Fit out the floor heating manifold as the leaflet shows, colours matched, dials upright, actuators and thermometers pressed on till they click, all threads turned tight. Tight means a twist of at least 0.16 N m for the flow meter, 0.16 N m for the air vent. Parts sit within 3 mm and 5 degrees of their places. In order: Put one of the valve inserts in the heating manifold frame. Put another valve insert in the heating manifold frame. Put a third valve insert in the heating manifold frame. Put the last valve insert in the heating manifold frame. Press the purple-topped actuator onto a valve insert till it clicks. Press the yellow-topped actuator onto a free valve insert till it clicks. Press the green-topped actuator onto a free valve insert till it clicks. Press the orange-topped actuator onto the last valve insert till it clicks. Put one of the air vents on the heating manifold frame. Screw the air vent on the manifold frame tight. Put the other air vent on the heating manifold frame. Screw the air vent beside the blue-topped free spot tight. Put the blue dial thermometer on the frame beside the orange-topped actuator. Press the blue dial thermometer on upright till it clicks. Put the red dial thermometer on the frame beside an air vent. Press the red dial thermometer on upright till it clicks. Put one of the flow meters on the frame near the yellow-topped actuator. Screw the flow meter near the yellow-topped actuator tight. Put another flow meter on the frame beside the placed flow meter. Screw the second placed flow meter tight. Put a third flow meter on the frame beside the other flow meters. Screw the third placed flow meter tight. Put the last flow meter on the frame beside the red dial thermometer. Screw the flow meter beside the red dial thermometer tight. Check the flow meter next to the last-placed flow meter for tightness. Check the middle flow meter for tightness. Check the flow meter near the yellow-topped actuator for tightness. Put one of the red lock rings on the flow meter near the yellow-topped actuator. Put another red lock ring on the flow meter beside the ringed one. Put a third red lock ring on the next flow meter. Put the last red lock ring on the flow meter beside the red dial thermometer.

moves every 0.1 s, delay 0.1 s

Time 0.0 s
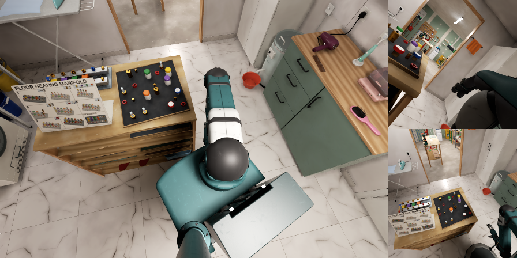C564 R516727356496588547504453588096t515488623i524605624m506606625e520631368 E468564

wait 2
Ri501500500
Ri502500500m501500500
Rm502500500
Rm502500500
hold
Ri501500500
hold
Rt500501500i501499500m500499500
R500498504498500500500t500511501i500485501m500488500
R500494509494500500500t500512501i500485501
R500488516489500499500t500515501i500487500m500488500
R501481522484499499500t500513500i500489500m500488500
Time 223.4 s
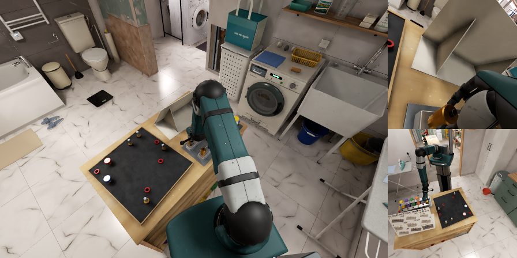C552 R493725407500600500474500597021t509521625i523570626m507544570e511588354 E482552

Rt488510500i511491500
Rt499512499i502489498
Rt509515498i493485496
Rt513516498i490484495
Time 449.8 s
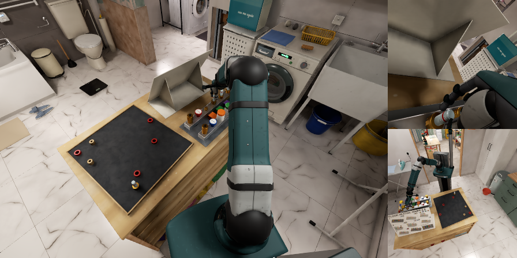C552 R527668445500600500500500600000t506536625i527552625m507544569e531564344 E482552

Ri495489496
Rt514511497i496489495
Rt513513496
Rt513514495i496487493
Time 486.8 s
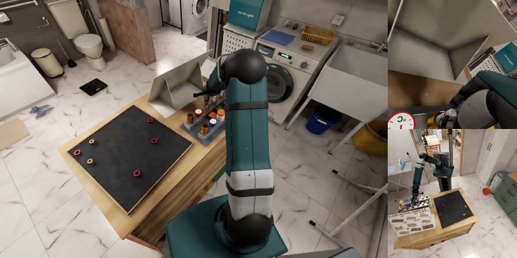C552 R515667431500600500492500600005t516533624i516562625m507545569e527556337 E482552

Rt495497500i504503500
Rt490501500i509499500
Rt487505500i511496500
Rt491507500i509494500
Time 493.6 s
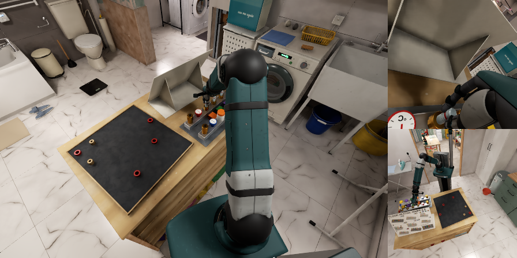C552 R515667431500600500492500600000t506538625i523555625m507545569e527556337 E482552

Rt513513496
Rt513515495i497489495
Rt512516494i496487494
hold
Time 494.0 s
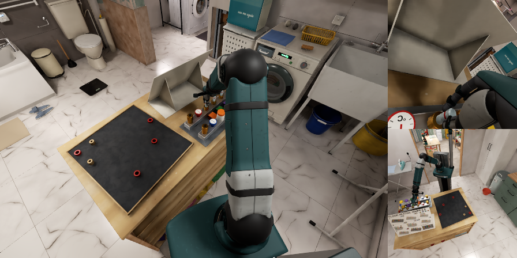C552 R515667431500600500492500600001t510535625i519558625m507545569e527556337 E482552

Rt511517493
Rt510518493
Rt504500499i498501500
Rt503497500i498504500
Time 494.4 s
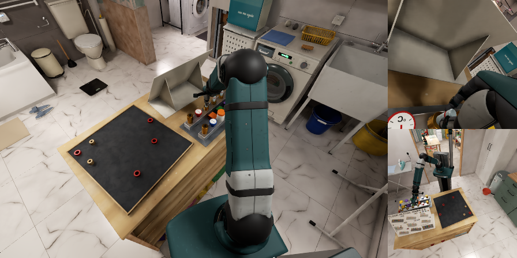C552 R515667431500600500492500600002t515534625i517559625m507545569e527556337 E482552

Rt502496500i498505500
Rt499497500i501504500
Rt493499500i506501500
Rt488503500i510498500
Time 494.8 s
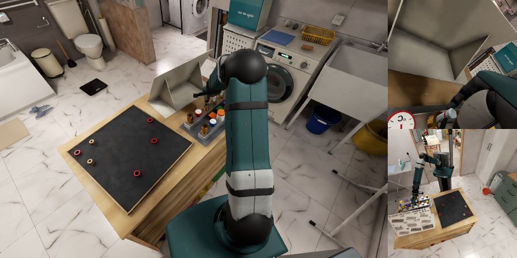C552 R515667431500600500492500600009t515531625i517564625m507545569e527556337 E482552

Rt488506500i511495500
Rt493507499i506493499
Rt502511499i499490498
Rt510514497i494485495
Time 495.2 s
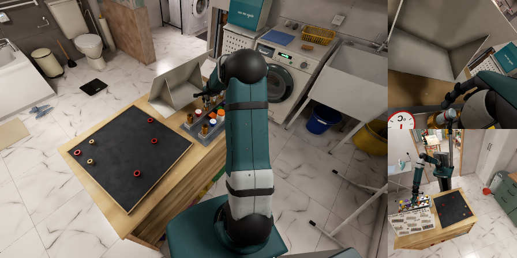C552 R515667431500600500492500600000t504537624i527557625m507545569e527556337 E482552

Rt513516497i494485495
Rt514510498i496490497
Rt514511497
Ri496490495
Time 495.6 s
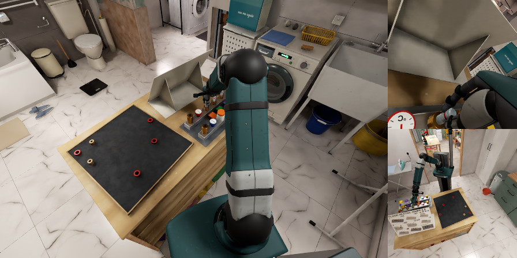C552 R515667431500600500492500600000t507538625i523555625m507545569e527556337 E482552

Rt513513495i496489494
R500501500t513515495i496488494
Rt513516494
Rt512518493i499486494
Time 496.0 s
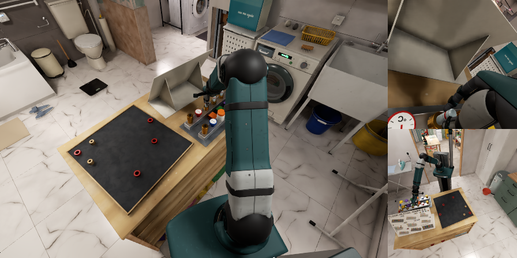C552 R515667431500600500491500600001t512535625i518558625m507545569e527556337 E482552

hold
Ri500484494
Rt503498499i498503500
Rt502495499i498505500
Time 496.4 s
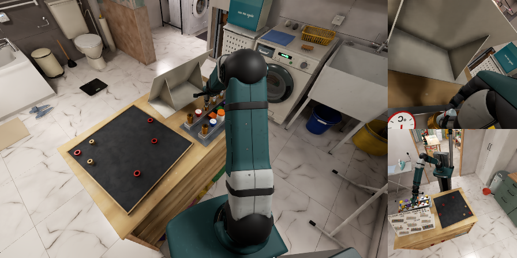C552 R515667431500600500492500600002t517535624i516560625m507545569e527556337 E482552

Rt499495500i500505500
Rt494497500i504503500
Rt490501500i509499500
Rt487505500i511496500
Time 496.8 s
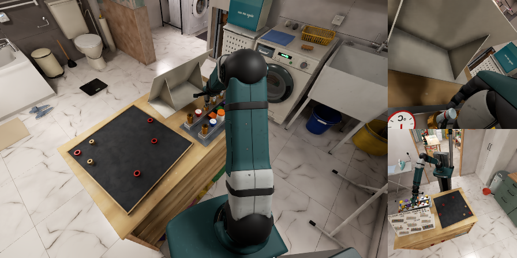C552 R515667431500600500492500600009t512531624i519564625m507545569e527556337 E482552

Rt491507500i509494500
Rt499509500i502492499
Rt508513499i496487497
Rt512516497i493484495
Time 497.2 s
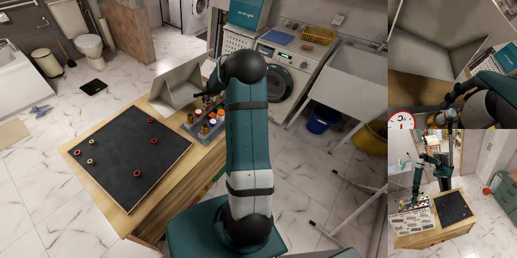C552 R515667431500600500492500600000t505538625i525555625m507545569e527556337 E482552

Rt514511498i495490496
Ri496490496
Rt514512497
Rt513513495i496489495
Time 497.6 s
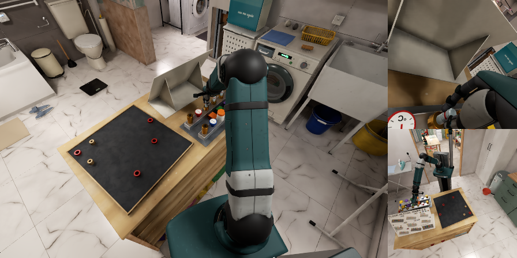C552 R515667431500600500492500600000t508537625i523556625m507545569e527556337 E482552

Rt513515494i496488494
hold
Rt511517493
Rt510518493
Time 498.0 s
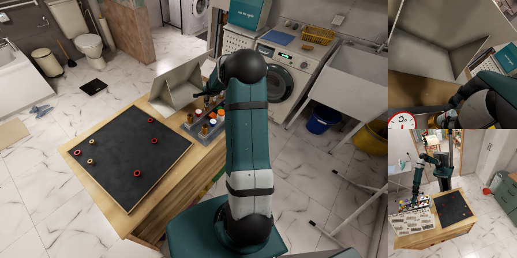C552 R515667431500600500491500600001t515535625i518558625m507545569e527556337 E482552

Ri500485494
Rt501499500i497502500
Rt500496500i497505500
Rt499495500i499505500
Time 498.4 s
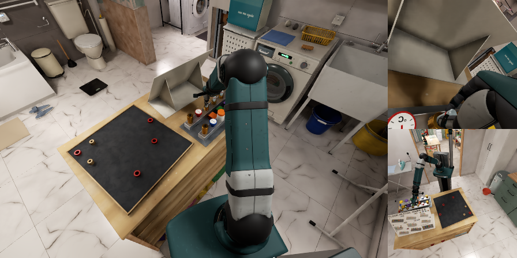C552 R515667431500600500492500600004t517534625i516561625m507545569e527556337 E482552

Rt496496500i502503500
Rt491499500i507501500
Rt488503500i511497500
Rt488506500i510495500
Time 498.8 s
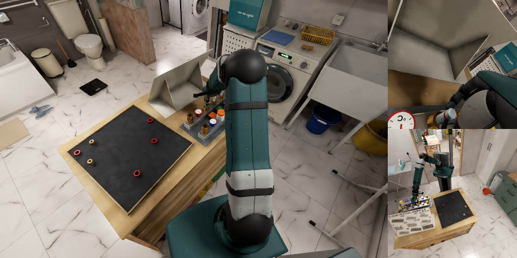C552 R515667431500600500492500600008t509531625i522563625m507545569e527556337 E482552

Rt495508499i505493499
Rt504512499i498489498
Rt512515497i494485495
Rt515511498i495488496
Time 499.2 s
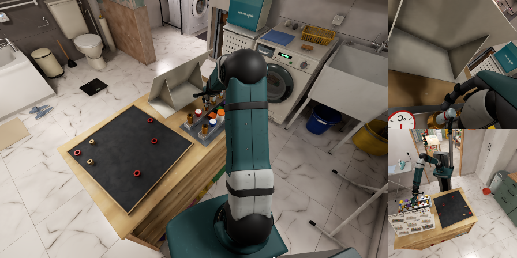C552 R515667431500600500492500600000t505539624i525555624m507545569e527556337 E482552

hold
Rt514511497i496490496
Rt513512496
Rt512514495i495488494
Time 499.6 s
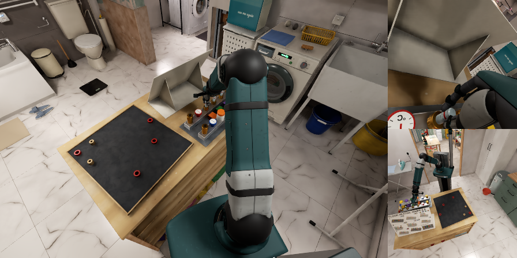C552 R515667431500600500492500600000t508537625i523556625m507545569e527556337 E482552

R500501500t513515494
Rt512516494
Rt511518493i498486494
Rt510518493
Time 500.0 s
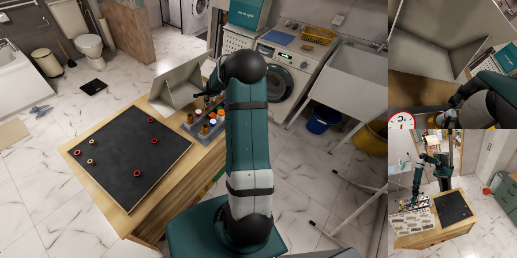C552 R515668431500600500492500600001t511535624i519558625m507545569e527556337 E482552

Rt505500500i497501501
Rt504498500i499503501
Rt502496500i499505500
Rt500497500i501503499
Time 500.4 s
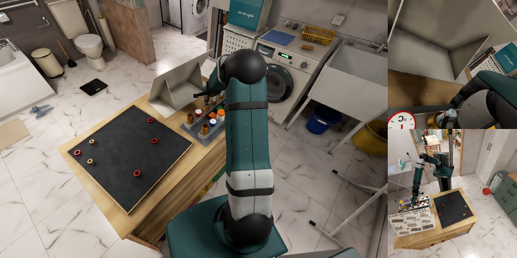C552 R515668431500600500492500600007t516532625i515563626m507545569e527556337 E482552

Rt495498499i505502499
Rt490502500i510498500
Rt488505500i511495500
Rt491507500i507494500
